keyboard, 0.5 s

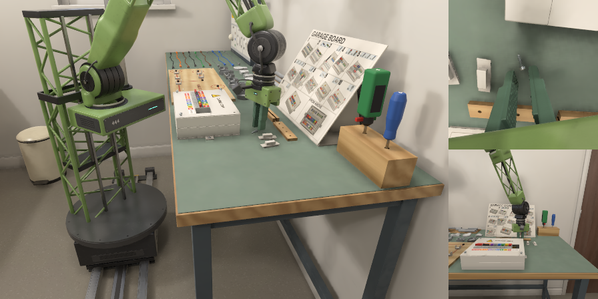R 104 368 878, -5 100 -3, -51 0 86, 17. Base. Camera 377, 0 45 90, 100 0 0

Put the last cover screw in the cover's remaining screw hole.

> a2 f12 q2
